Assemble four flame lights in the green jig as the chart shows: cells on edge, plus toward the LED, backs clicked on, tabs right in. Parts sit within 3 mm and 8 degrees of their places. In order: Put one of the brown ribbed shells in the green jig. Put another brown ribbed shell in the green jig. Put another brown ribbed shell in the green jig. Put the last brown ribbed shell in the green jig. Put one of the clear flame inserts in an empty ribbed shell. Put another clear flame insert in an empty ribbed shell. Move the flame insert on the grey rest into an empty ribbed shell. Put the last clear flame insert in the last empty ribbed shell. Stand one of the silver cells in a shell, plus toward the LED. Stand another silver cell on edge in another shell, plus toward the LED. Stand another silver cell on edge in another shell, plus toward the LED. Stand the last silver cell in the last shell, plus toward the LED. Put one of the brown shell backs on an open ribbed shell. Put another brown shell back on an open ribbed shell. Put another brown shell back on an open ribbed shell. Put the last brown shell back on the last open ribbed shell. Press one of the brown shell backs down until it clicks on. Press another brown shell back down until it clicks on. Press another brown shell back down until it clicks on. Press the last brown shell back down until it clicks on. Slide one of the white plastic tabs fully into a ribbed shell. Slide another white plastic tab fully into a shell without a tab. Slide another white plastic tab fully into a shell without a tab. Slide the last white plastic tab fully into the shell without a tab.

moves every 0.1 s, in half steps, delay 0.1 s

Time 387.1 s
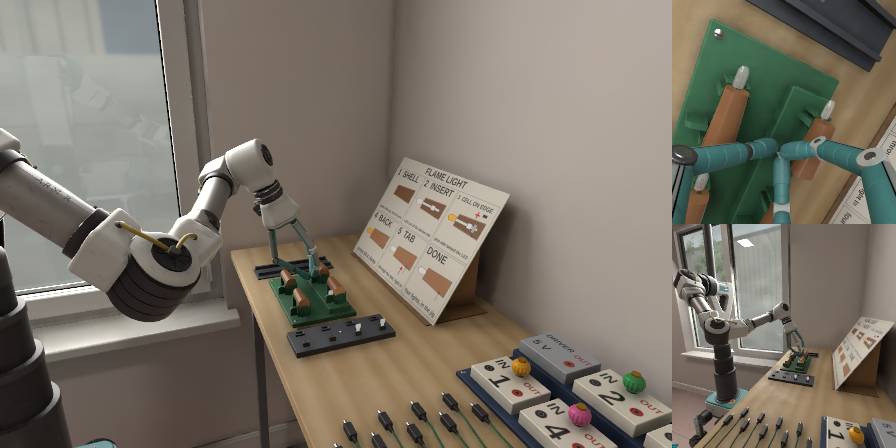C519 R482609486541591511588458523004t500487699i504501697m493502698e432566392

R496498499502498502500
R496498499502498502500
hold
R496498501502496500500
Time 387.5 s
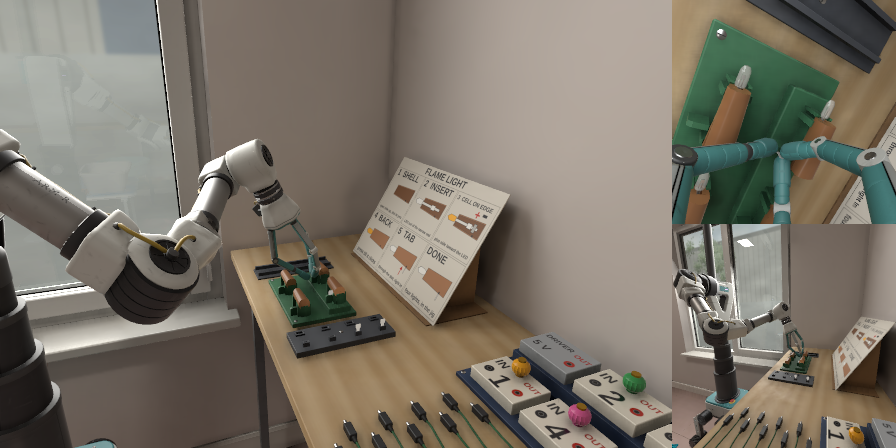C519 R482609486540591513588458523004t500487699i504501697m493502698e431566391

R496498501504496499500
hold
Re504496487
R498498500502498502500
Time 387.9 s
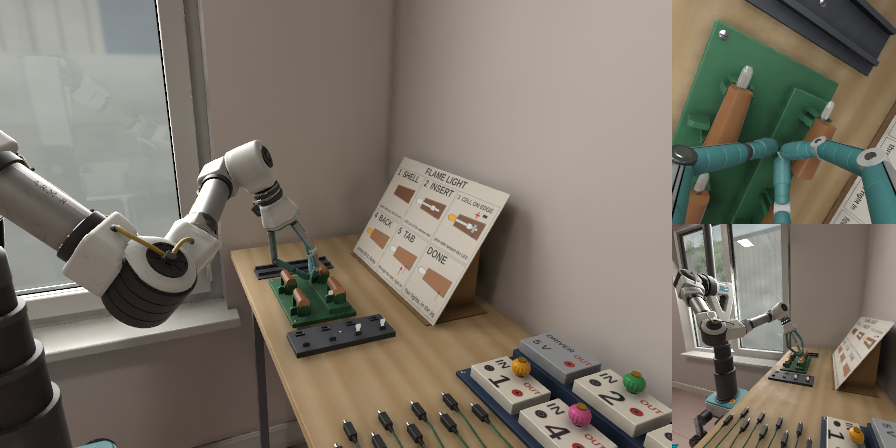C519 R481609486540590515587457524004t500487699i504501697m493502698e431566389

hold
R498498500500500500500
hold
hold
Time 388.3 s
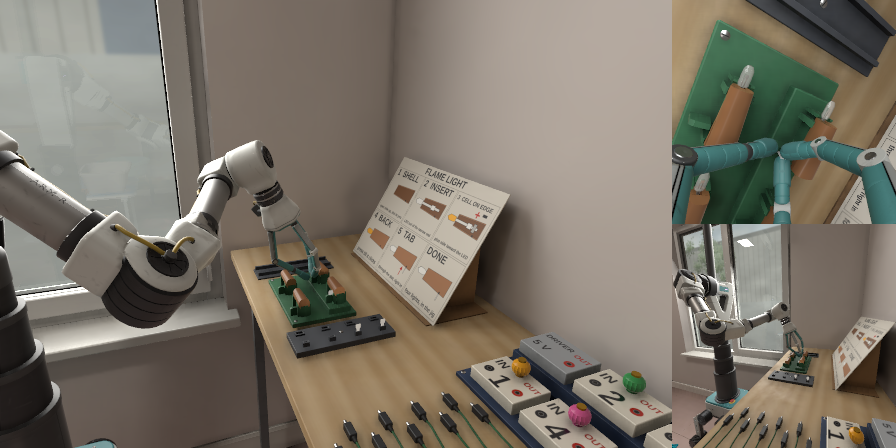C519 R481609486539590516587458524004t500487699i504501697m493502698e432565388

R498498500500500500500i502501500m498501500
hold
hold
Ri501501501
